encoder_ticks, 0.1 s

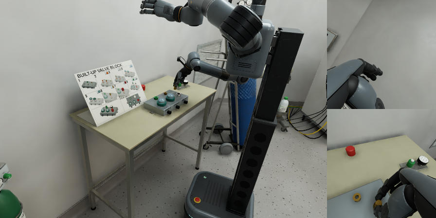R joints -6 16 -35 123 -14 -92 106, 455 -128 967, 21 44 -88, 46 -83 -31, 1, tips 16 34 123, 24 58 124, 6 45 63, -13 42 57. L joints -31 103 63 142 -142 50 -31, 494 166 1439, 74 -64 -21, -67 -67 -33, 96, tips 17 13 122, 29 -106 123, 6 -107 125, -18 -107 121. Torso joints 801. Base. Camera 30 1163 1493, 32 -82 -47, -92 -39 5
1974,2226,1648,3447,1893,997,3252,1,16,34,123,24,58,124,6,45,63,-13,42,57,1695,3222,2761,3664,436,2618,1690,96,17,13,122,29,-106,123,6,-107,125,-18,-107,121,801,0,0,2048

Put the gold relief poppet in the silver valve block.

1924,2235,1626,3474,1866,1006,3274,0,18,42,121,24,49,121,6,44,64,-13,42,57,1695,3223,2761,3662,437,2618,1690,96,17,13,122,29,-106,124,6,-107,125,-18,-107,121,800,0,0,2048
